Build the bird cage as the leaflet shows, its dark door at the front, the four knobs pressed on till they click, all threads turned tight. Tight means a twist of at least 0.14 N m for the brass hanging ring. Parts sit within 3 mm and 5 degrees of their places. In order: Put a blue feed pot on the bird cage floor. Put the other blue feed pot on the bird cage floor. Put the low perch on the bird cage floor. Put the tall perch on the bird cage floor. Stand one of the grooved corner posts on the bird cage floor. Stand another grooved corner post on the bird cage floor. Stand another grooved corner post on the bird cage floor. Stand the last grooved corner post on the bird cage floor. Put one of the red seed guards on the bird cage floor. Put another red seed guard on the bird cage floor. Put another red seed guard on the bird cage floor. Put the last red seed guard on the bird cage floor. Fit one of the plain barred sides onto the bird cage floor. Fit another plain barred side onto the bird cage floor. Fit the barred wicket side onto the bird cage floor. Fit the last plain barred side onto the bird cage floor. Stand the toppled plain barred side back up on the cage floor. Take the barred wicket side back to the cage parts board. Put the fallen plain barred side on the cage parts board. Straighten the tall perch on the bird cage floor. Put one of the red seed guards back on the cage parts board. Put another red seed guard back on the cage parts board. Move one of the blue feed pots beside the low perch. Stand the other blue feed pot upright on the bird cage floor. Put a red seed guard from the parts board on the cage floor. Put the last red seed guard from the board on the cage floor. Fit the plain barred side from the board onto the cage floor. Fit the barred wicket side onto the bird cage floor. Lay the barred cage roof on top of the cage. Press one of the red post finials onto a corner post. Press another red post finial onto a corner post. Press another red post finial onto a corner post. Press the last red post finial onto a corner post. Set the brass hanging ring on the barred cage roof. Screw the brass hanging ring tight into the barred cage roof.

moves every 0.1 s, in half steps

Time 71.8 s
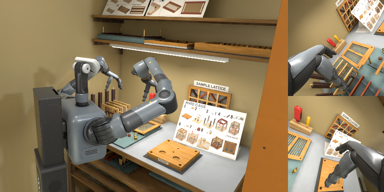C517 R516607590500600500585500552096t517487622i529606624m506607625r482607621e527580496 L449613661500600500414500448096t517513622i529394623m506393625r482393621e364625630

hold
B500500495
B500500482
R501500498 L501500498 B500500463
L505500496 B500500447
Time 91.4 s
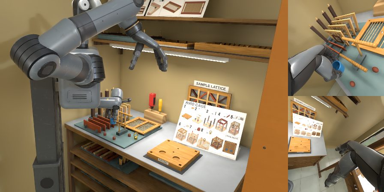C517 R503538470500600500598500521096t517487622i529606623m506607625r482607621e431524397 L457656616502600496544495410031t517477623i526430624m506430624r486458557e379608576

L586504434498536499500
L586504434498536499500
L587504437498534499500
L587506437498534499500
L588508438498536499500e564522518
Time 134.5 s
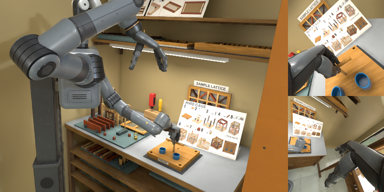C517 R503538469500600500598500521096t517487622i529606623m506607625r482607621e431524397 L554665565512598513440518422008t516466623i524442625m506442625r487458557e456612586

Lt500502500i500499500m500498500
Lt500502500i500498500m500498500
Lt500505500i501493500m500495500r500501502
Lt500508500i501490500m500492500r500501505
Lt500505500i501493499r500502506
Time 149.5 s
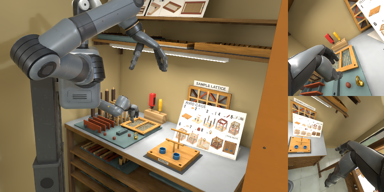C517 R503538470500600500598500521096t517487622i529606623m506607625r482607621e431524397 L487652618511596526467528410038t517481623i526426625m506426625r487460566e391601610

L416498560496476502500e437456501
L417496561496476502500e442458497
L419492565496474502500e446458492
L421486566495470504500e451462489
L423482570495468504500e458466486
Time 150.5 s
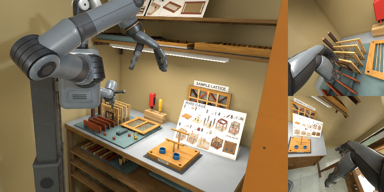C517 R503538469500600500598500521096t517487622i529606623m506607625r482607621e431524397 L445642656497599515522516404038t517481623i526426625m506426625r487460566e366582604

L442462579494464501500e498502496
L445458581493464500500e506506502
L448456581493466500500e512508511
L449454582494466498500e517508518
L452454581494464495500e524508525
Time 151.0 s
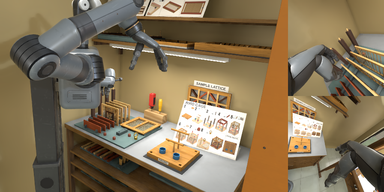C517 R503538470500600500598500521096t517487622i529606623m506607625r482607621e431524397 L430630678495600507553508415038t517481623i526426625m506426625r487460566e367584605

L454452583494464495500e528504533
L454452583494464498500e533500539
L457462578495466496500e535498541
L462474574496470495500e535496541
L472494554497478498500e527496530
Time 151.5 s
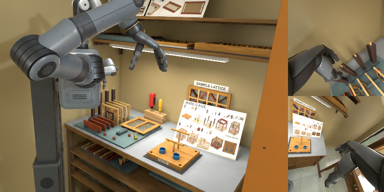C517 R503538470500600500598500521096t517487622i529606623m506607625r482607621e431524397 L419621699499600500577500436038t517481623i526426625m506426625r487460566e376584616

L487516528498488499500
L496522509
hold
L500502497
hold
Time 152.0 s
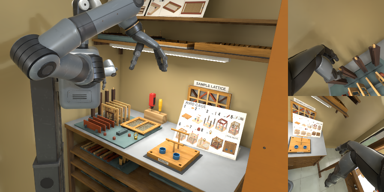C517 R503538469500600500598500521096t517487622i529606623m506607625r482607621e431524397 L418624701500600499579500438038t517481623i526426625m506426625r487460566e378584617

hold
hold
L500518500
L500534497502500501500
L500544497
L498546499
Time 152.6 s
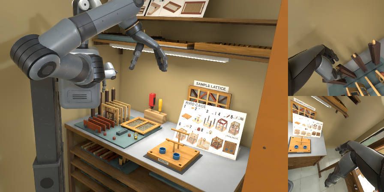C517 R503538470500600500598500521096t517487622i529606623m506607625r482607621e431524397 L418630701499600500579501438038t517481623i526426625m506426625r487460566e379586616

L500540500
L500530500
L500518500
hold
hold
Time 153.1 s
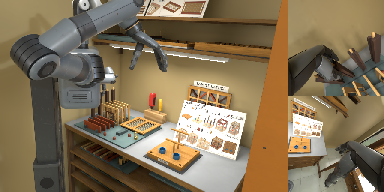C517 R503538470500600500598500521096t517487622i529606623m506607625r482607621e431524397 L417637701499600500579501438038t517481623i526426625m506426625r487460566e380588615

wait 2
Lt500497500i500503500m500503500
Lt500495500i499505500m500505500
Li499506500m500505500
Lt500496500i499506500m500505500
Lt500497500i499506500m500505500
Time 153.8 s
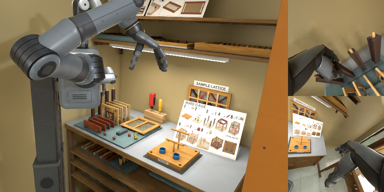C517 R503538470500600500598500521096t517487622i529606623m506607625r482607621e431524397 L417637701499600500579501438027t517476623i525433625m506432625r487460566e380588615

Lt500497500i499506500m500505500
Lt499496500i499506500m500505500
Lt500501500i500501500m500505500
Lt500499500i500503499m500501500
Lt501487497i499508498m500505498r500500499
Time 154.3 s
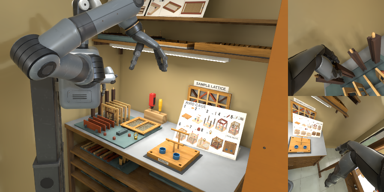C517 R503538470500600500598500521096t517487622i529606623m506607625r482607621e431524397 L417637701499600500579501438022t517476624i525438625m506437625r487460566e380588615

Lt502473492i499513496m500510495r500500497
Lt504465486i499517493m500514492
Lt504467487i499518493m500514493r500500497
Lt505470489m500513494r500500497
Lt504477493i499515495m500510496
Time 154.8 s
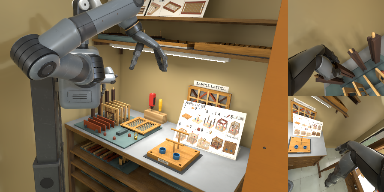C517 R503538470500600500598500521096t517487622i529606623m506607625r482607621e431524397 L417637701499600500579501438017t516472623i525438625m506439624r487460562e380588615

Lr500500497
hold
L500496500m500510496r500499497
L500480500e494488505
L500460500
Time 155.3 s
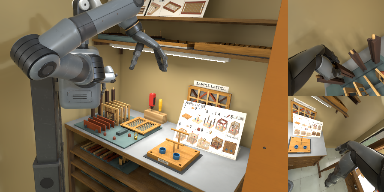C517 R503538470500600500598500521096t517487622i529606623m506607625r482607621e431524397 L418634701499600500578501438017t516472623i525438625m506439624r487459558e379587615

L501446498t504476492r500499498
L501438498500502500500t505474491i499516495
L505420496500510500500t505471490i499517494m500512495r500499499
L511406496499518502500t505468488i498519493m500513494e486470509
L518408493500526503500t505467487i498520492m500514494e484468508
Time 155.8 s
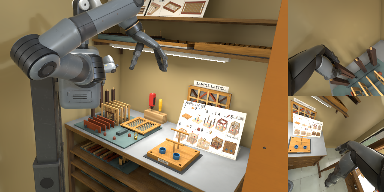C517 R503538470500600500598500521096t517487622i529606623m506607625r482607621e431524397 L419613701499600501572501431017t517472623i525438625m506439624r486458557e376582617

L524418488503532502500e483472502
L531434485502534501500e484478501
L538448483502536501500
L544458478502536501500
L551466475502536501500
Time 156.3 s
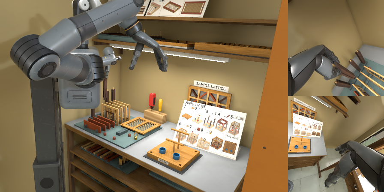C517 R503538470500600500598500521096t517487622i529606623m506607625r482607621e431524397 L429598696498600503545504411016t517472623i525438625m506439624r486458557e373577617

L560474470502536501500
L570480462502536501500e502490507
L581486455503534500500e506488512
L587492450501532498500
L591500445500530500500
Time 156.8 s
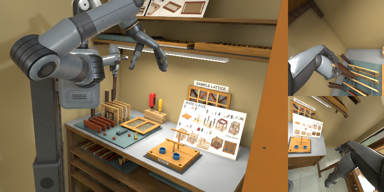C517 R503538470500600500598500521096t517487622i529606623m506607625r482607621e431524397 L451594684499600506514506401016t517472623i525438625m506439624r486458557e374574620

L589504444500526500500
L588508446501524498500
L588512446500522500500e535488531
L586514442500522500500e536484532
L584514440498520499500e541482533
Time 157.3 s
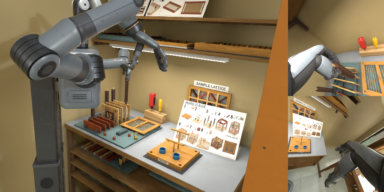C517 R503538470500600500598500521096t517487622i529606623m506607625r482607621e431524397 L475597668499600507492507401016t517472623i525438625m506439624r486458557e384572628

L584518440498520499500e548484533
L584520440500520500500
L583522439498518499500
L581522441498518499500
L581522438498518499500
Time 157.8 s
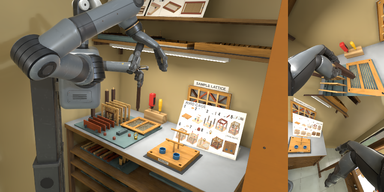C517 R503538470500600500598500521096t517487622i529606623m506607625r482607621e431524397 L498603652500600507474507404016t517472623i525438625m506439624r486458557e399567637

L579522437498518499500
L579524437498518499500
L581524435498516499500
L579524434497516498500
L580524432497516498500
